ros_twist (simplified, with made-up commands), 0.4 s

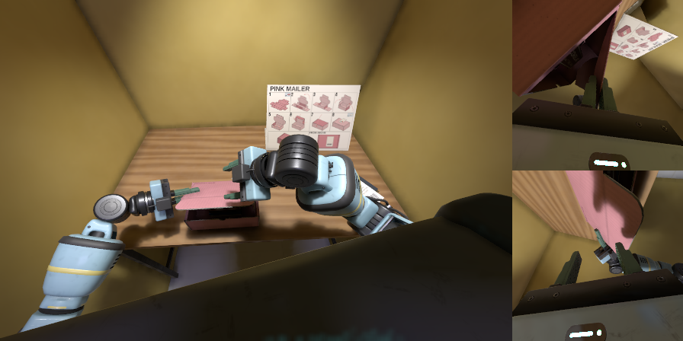R 415 -14 249, 45 58 -68, -88 14 -45, 62. L 487 99 133, 22 -93 -29, 56 -13 82, 7. Base. Camera 146 -19 604, 63 -16 -76, -24 -97 0

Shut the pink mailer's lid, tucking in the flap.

right_twist: {linear: {x: 0.029, y: 0.174, z: -0.030}, angular: {x: -0.09, y: 0.24, z: -0.11}}
right_gripper: {position: 0.062}
left_twist: {linear: {x: 0.000, y: 0.000, z: 0.000}, angular: {x: 0.00, y: 0.00, z: 0.00}}
left_gripper: {position: 0.000}
cmd_vel: {linear: {x: 0.000, y: 0.000}, angular: {z: 0.000}}
